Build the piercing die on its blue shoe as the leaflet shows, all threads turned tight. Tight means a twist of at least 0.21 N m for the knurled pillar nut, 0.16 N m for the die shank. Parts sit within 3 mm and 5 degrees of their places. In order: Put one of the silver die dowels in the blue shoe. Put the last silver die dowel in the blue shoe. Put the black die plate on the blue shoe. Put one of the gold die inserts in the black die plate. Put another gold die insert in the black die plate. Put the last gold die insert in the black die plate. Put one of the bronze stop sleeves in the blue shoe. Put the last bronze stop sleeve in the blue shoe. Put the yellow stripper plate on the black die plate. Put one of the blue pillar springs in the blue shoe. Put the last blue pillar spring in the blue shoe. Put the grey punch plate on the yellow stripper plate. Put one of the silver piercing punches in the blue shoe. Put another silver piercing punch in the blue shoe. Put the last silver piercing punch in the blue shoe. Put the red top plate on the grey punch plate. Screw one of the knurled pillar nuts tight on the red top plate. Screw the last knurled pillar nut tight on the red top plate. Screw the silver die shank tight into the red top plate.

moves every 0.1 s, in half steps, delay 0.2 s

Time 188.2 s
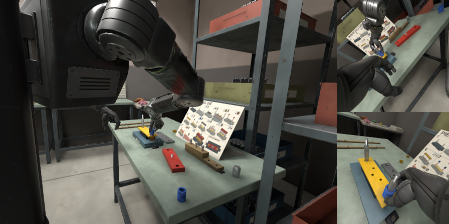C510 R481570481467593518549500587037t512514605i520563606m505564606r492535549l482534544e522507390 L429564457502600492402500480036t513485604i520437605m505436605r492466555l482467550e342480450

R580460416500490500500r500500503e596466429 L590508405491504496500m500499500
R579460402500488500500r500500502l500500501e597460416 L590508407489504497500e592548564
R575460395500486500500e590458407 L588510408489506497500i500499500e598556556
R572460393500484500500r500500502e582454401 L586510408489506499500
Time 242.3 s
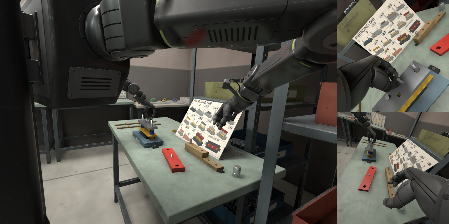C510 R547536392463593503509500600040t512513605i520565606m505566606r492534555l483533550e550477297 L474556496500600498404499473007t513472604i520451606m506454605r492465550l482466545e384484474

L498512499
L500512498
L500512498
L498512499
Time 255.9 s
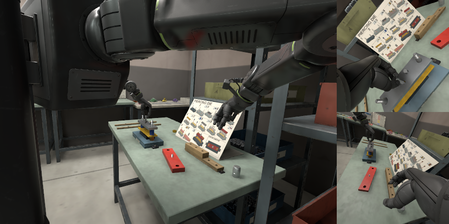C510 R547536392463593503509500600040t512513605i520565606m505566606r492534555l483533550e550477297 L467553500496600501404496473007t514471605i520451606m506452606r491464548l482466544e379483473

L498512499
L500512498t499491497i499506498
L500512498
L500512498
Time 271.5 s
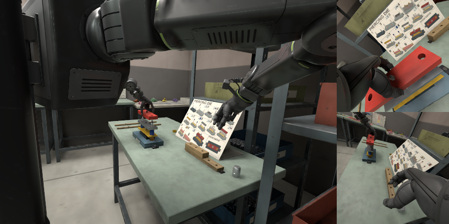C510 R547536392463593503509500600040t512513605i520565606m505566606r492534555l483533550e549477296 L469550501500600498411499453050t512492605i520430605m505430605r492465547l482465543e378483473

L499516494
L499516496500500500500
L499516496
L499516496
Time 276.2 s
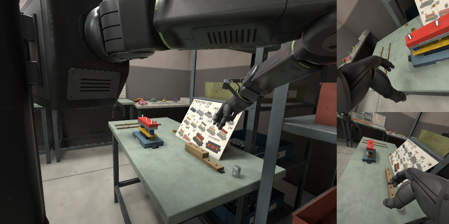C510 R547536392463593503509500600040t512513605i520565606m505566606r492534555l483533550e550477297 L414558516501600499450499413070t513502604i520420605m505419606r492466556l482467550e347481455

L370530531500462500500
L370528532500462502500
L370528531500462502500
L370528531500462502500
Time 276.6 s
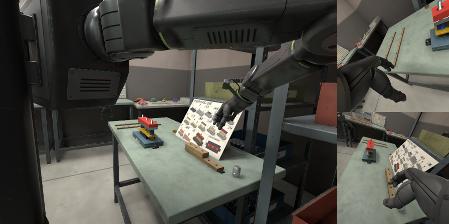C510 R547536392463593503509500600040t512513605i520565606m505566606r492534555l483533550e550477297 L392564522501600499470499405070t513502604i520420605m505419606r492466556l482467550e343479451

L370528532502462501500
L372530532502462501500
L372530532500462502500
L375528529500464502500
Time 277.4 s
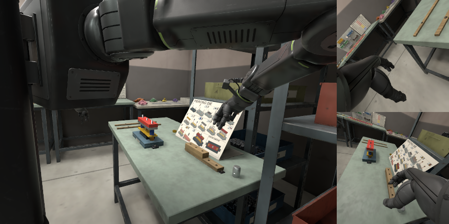C510 R547536392463593503509500600040t512513605i520565606m505566606r492534555l483533550e550477297 L349574533501600499513499401070t513502604i520420605m505419606r492466556l482467550e345483453

L471504507500492502500
hold
hold
hold
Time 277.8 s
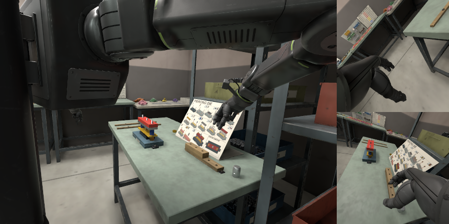C510 R547536392463593503509500600040t512513605i520565606m505566606r492534555l483533550e550477297 L341576536500600500522500402070t513502604i520420605m505419606r492466556l482467550e347485455

hold
hold
L502498500
L502500500
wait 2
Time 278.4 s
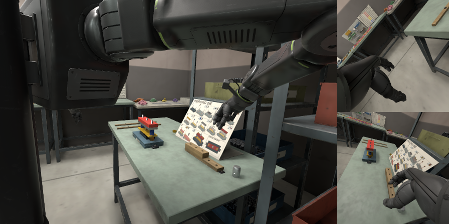C510 R547536392463593503509500600040t512513605i520565606m505566606r492534555l483533550e550477297 L341576536500600500522500402070t513502604i520420605m505419606r492466556l482467550e348485455

hold
hold
B499502497
B498505492
B496510485
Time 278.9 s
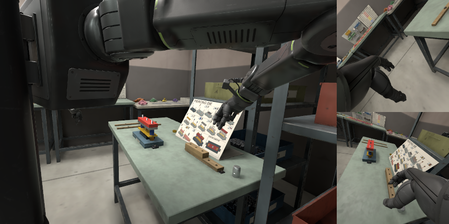C510 R547536392463593503509500600040t512513605i520565606m505566606r492534555l483533550e549477297 L341576536500600500521500402070t513502604i520420605m505419606r492466556l482467550e348485455

B495514478
B493519471
B492523465
B490528458
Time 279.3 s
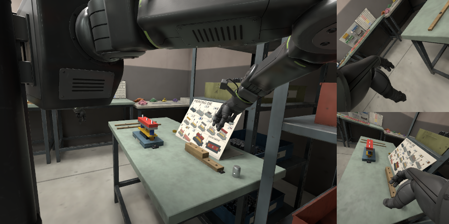C510 R543536386463593506515500599040t512513605i520565606m505566606r492534555l483533550e540477291 L347576543500600500515500401070t513502604i520420605m505419606r492466556l482467550e349485462

B489532452
B488535447
B487538442
B486542436
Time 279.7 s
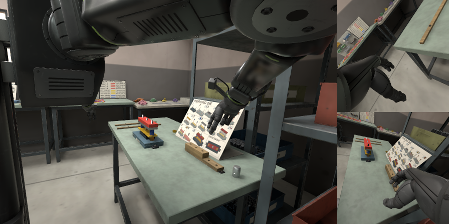C510 R534536376464593511529500596040t512513605i520565606m505566606r492534555l483533550e517477282 L362576558500600500501500400070t513502604i520420605m505419606r492466556l482467550e352485478

B486545432
B485548428
B484550425
B484552421
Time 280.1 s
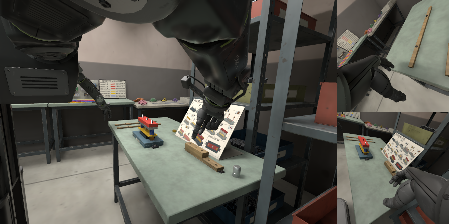C510 R518536362467593518548500588040t512513605i520565606m505566606r492534555l483533550e483477274 L386576576500600500481500402070t513502604i520420605m505419606r492466556l482467550e360485499

B484554419
B483555417
B483555416
B483556415
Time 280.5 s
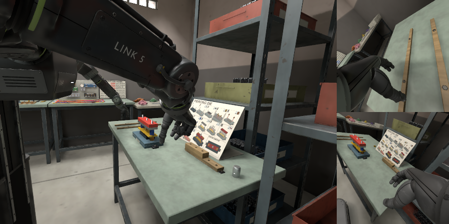C510 R496536351472593525567500574040t512513605i520565606m505566606r492534555l483533550e440477274 L420576590500600500458500409070t513502604i520420605m505419606r492466556l482467550e376485522

B483557415
B483556416
B483555417
B483554418
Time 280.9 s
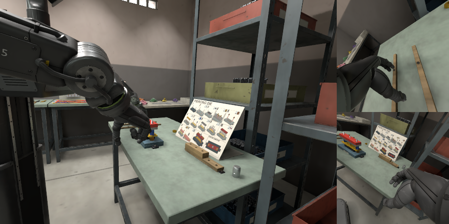C510 R471536346480593531584500554040t512513605i520565606m505566606r492534555l483533550e397477285 L457576596500600500436500423070t513502604i520420605m505419606r492466556l482467550e398485541

B483553420
B484551423
B485549427
B485546430
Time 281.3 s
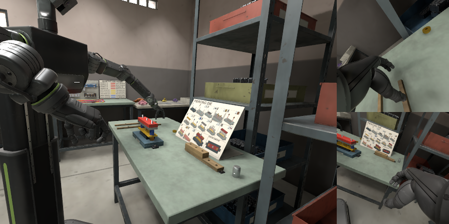C510 R446536346488593535595500533040t512513605i520565606m505566606r492534555l483533550e360477305 L493576593500600500420500440070t513502604i520420605m505419606r492466556l482467550e423485554

B486543434
B487540439
B488537444
B488534449
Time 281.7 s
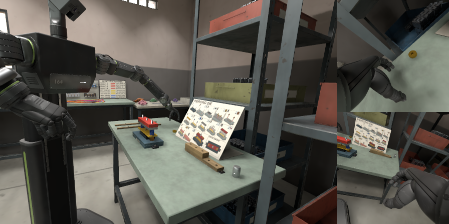C510 R427536352495593537599500513040t512513605i520565606m505566606r492534555l483533550e334477328 L522576584500600500409500458070t513502604i520420605m505419606r492466556l482467550e445485559

B490530455
B491525461
B492521468
B494517475
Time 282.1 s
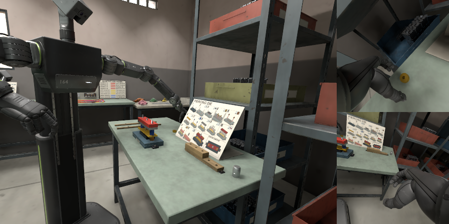C510 R414536358500593537600500499040t512513605i520565606m505566606r492534555l483533550e319477347 L541576574500600500404500471070t513502604i520420605m505419606r492466556l482467550e461485561

B496512481
B497507488
B498503495
hold
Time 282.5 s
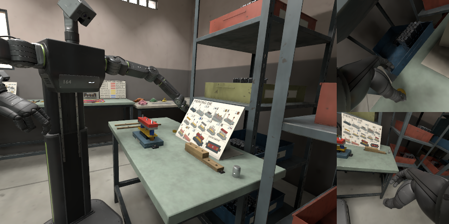C510 R408536360503593537600500493040t512513605i520565606m505566606r492534555l483533550e313477356 L548576569500600500403500477070t513502604i520420605m505419606r492466556l482467550e467485560

hold
hold
hold
hold
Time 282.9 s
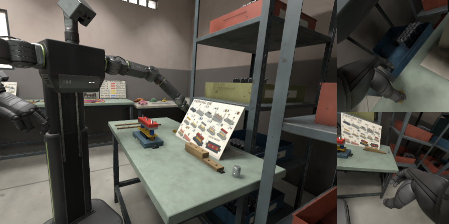C510 R408536360503593537600500493040t512513605i520565606m505566606r492534555l483533550e313477356 L548576569500600500403500477070t513502604i520420605m505419606r492466556l482467550e467485560

L489502513t500495500i500505500m500504500
L478504526500498500500t500489500i500510500m500510500
L467510541500496500500t500488500i500511500m500511500
L464516546500494498500t500499500i499500500m500500499
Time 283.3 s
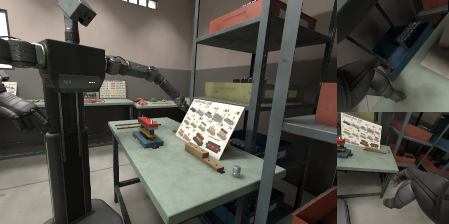C510 R408536360503593537600500493040t512513605i520565606m505566606r492534555l483533550e313477356 L547577571500600500403500476062t513498605i520424605m505423606r492466556l482467550e467485561

L472522536t500490500i500504500m500504499r500500499l500500499
L483526521t500499500i500502500l500500499
L492520508t500496500l499500500
L497510503t500496500i500502500m500503500l500500501
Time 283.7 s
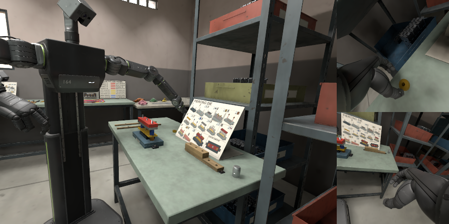C510 R408536360503593537600500493040t512513605i520565606m505566606r492534555l483533550e313477356 L542580577500600500403500474046t513489605i520430606m505429605r492466555l482467550e466485562

Lt501482497i499508499m500508499r500500498l500500499
Lt500498500i500502500m500501500r500500501l501500500
Lt500504500
Ll500500501
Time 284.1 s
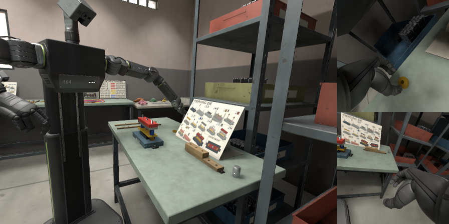C510 R408536360503593537600500493040t512513605i520565606m505566606r492534555l483533550e313477356 L542582577500600500403500474030t513478604i519436605m505436604r492466554l482467549e467486561

hold
L497504497i500499500
L494514493
L492526492500500502500
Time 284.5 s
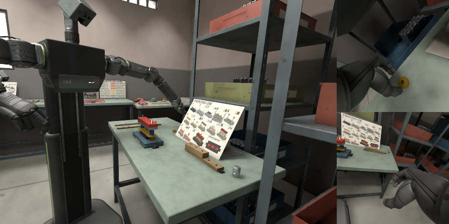C510 R408536360503593537600500493040t512513605i520565606m505566606r492534555l483533550e313477356 L542582577500600500403500474042t513488604i520433606m505432605r492466556l482467550e467487561

L492532494
L495532495
L498528499
L498520500
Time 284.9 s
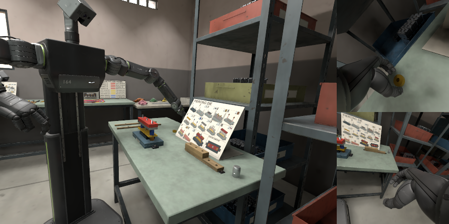C510 R408536360503593537600500493040t512513605i520565606m505566606r492534555l483533550e313477356 L541587576499600500403500474043t513488604i520433605m505432605r492466556l482467550e468490559

hold
L498502500
hold
hold
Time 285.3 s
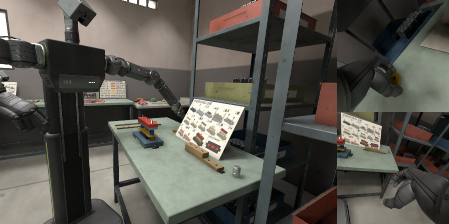C510 R408536360503593537600500493040t512513605i520565606m505566606r492534555l483533550e313477356 L541590576500600500404500474043t513488604i520433605m505432605r492466556l482467550e469492557

hold
Lt500496500i500503500m500503500
Lt500495500i500505500m500504500
Lt500495500i500505500m500504501
Lt500496500i500505500m500504501
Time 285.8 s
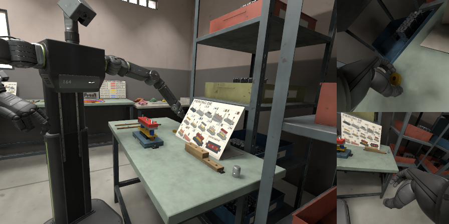C510 R408536360503593537600500493040t512513605i520565606m505566606r492534555l483533550e313477356 L541590576500600500404500474038t513486605i520435606m505435605r492466556l482467550e469492557

Lt500496500i500506500m500504500
Lt500496500i500506500m500506500
Lt500496500i500506500m501506500
Lt500501500i500501500m501505500
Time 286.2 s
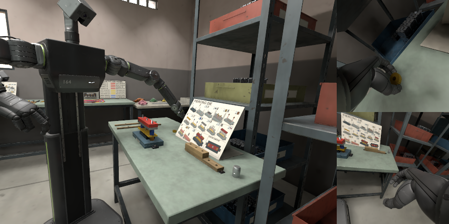C510 R408536360503593537600500493040t512513605i520565606m505566606r492534555l483533550e313477356 L541590576500600500404500474029t513481605i520441606m505440605r492466556l482467550e469492557

Lt500497499i500502499m500501499
Lt500492498i499504498m500502498r500500498l500500499
Lt501486497i499506498m499503498l501500498
Lt501488498m500504499r500500497
L498494500l501500498
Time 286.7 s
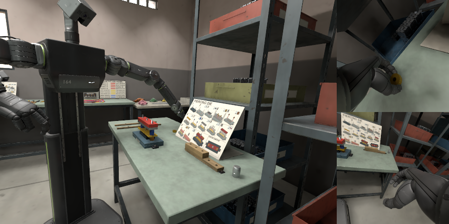C510 R408536360503593537600500493040t512513605i520565606m505566606r492534555l483533550e313477356 L541590576500600500403500474027t513481604i520443605m505442605r492466555l482467550e469492557

L498482500m500505499r500500498l500500498
L494468500500502500500r500500498l500500498
L478460493500506500500r500500498l500500498
Re502500500 L462456487500512498500e470446538
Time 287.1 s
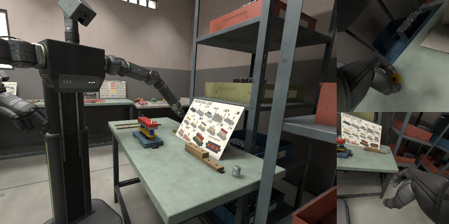C510 R408536360503593537600500493040t512513605i520565606m505566606r492534555l483533550e313477356 L541589576499600500403499474026t513480604i520443605m505442605r492466552l483467547e468490559

L448462480501518498500r499500498l500500498e462444545
L437474472501522498500e455454544
Re500502500 L429480464501526498500e451460543
L424486453498530499500r500499498l500499498
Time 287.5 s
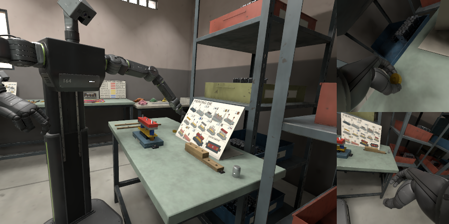C510 R408536360503593537600500493040t512513605i520565606m505566606r492534555l483533550e313477356 L536583574499600500402499481026t513480605i520443605m505442605r492466550l482467545e463482565

L427482438498536499500
L435472419498540500500
L445460404498544500500
L455452396500546500500r500499499l500499499
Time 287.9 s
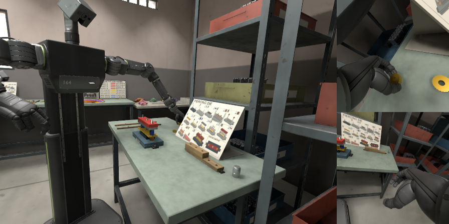C510 R408536360503593537600500493040t512513605i520565606m505566606r492534555l483533550e313477356 L524579566501600501400501499026t513480605i520443605m505442605r492466548l482466543e454476572

L466446389500546500500
L472444387500544500500
L474444387499544502500
L474444387498544500500
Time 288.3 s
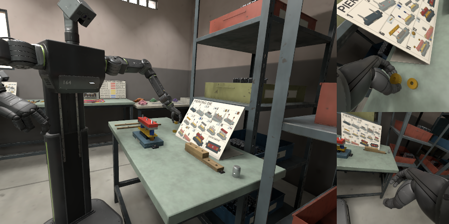C510 R408536360503593537600500493040t512513605i520565606m505566606r492534555l483533550e313477356 L517571548501600501403501524026t513480605i520443605m505442605r492465547l482465542e452468573

L476444386498544500500
L476446388498542500500
L477450399498538500500
L481458414500532500500
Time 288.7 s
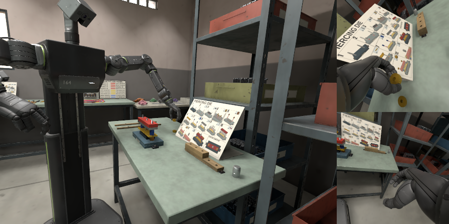C510 R408536360503593537600500493040t512513605i520565606m505566606r492534555l483533550e313477356 L513562529501600500412500548026t513480605i520443605m505442605r492465547l482465542e455460569

L484468434498526500500
L489478455498518500500
L492486475498510500500
hold
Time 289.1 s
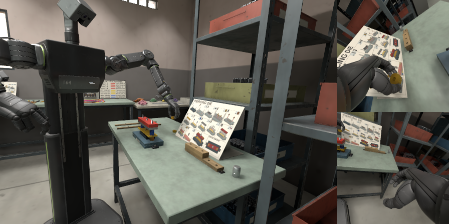C510 R408536360503593537600500493040t512513605i520565606m505566606r492534555l483533550e313477356 L510555515501600500422500563026t513480605i520443605m505442605r492465547l482465542e458455565

hold
hold
hold
hold
L499500502
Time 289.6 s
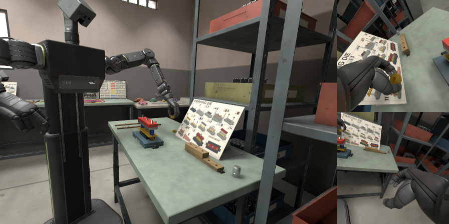C510 R408536360503593537600500493040t512513605i520565606m505566606r492534555l483533550e313477356 L510554513500600500424500565026t513480605i520443605m505442605r492465547l482465542e459454564

hold
hold
Lt502489497i500505499r500499500
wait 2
B500500501
B501498506
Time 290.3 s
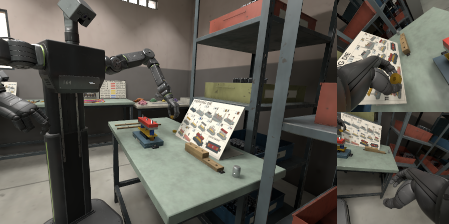C510 R408536360503593537600500493040t512513605i520565606m505566606r492534555l483533550e313477356 L510554513500600500424501565026t514480604i520442605m505442605r492464547l482465542e459454564

B503496514
L498498500 B505493524
B506491532
B507489540
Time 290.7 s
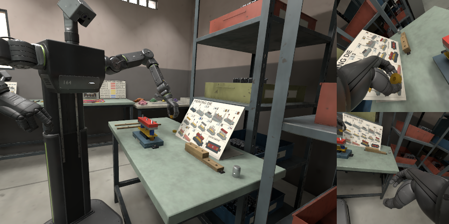C510 R412536360501593537600500497040t512513605i520565606m505566606r492534555l483533550e318477352 L508554517500600500422501562026t514480604i521442605m505442605r492464547l482465542e455454566

B509487547
B511485554
B512483560
B513482566
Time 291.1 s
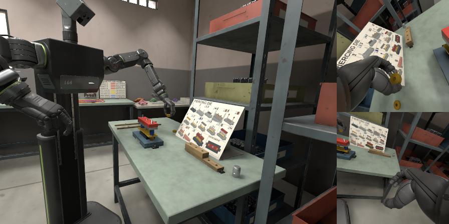C510 R428536361496593537599500511040t512513605i520565606m505566606r492534555l483533550e335477340 L501554530500600500414501551026t514480604i521442605m505442605r492464547l482465542e442454570

B514481571
B515480575
B515479579
B516478581
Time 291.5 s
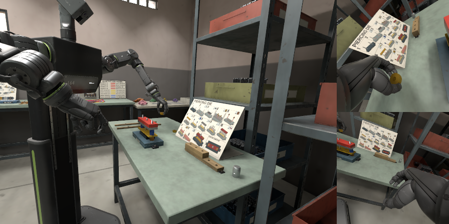C510 R451536366488593536595500531040t512513605i520565606m505566606r492534555l483533550e364477326 L487554546500600500405501531026t514480604i521442605m505442605r492464547l482465542e420454574

B517478582
B517478583
B516478583
B516478581
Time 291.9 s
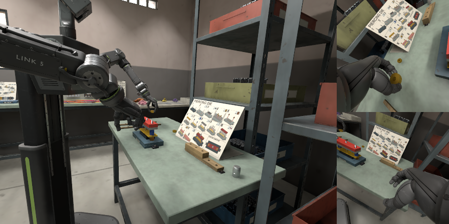C510 R475536378480593532584500554040t512513605i520565606m505566606r492534555l483533550e401477318 L466554562501600500400501507026t514480604i521442605m505442605r492464547l482465542e395454572

B516478578
B515479575
B514481572
B513482567
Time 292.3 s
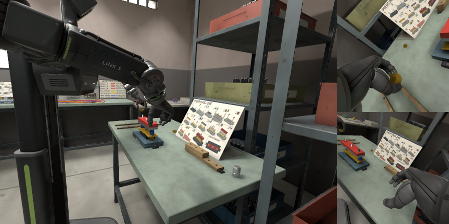C510 R495536395473593526569500572040t512513605i520565606m505566606r492534555l483533550e438477319 L443554572501600500401501483026t514480604i521442605m505442605r492464547l482465542e371454565

B512483561
B511485555
B509487548
B508489540
